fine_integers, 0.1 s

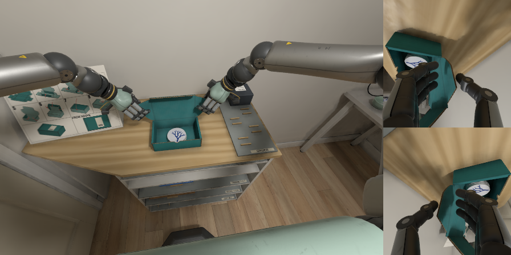R 644 -142 147, 29 48 -83, -94 31 -15, 35, tips 0 -27 145, 23 25 147, 0 25 147, -23 25 146. L 649 136 149, 27 -49 -83, 95 29 14, 34, tips 0 27 145, 23 -25 147, 0 -25 147, -23 -26 146. Base. Head -8 50. Camera 132 -11 610, 63 -9 -77, -14 -99 0
64400,-14152,14671,-15518,20551,2934,3481,0,-2736,14482,2303,2540,14666,0,2515,14679,-2303,2520,14650,64876,13589,14942,15784,20463,-3122,3425,0,2657,14452,2303,-2546,14659,0,-2538,14655,-2303,-2594,14632,0,0,0,-1412,8715

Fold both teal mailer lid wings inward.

64417,-14154,14674,-15507,20546,2941,3071,0,-2436,14482,2303,2140,14666,0,2115,14679,-2303,2220,14650,64878,13592,14949,15788,20465,-3121,3076,0,2357,14452,2303,-2246,14659,0,-2238,14655,-2303,-2294,14632,0,2,1,-1397,8713
